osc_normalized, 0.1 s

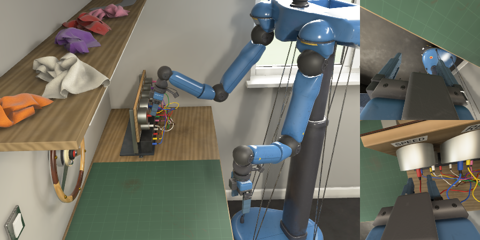R 651 -274 1099, 30 -8 -95, -26 -97 0, 36. L 440 386 981, 0 0 -100, 0 -100 0, 94. Base. Camera 929 1389 1958, -21 -85 -48, -96 26 -3

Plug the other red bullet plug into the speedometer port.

[-0.119, 0.002, 0.025, -0.003, -0.030, 0.012, 0.24, 0.000, 0.000, 0.000, 0.000, 0.000, 0.000, -1.00, 0.000, 0.000, 0.000]
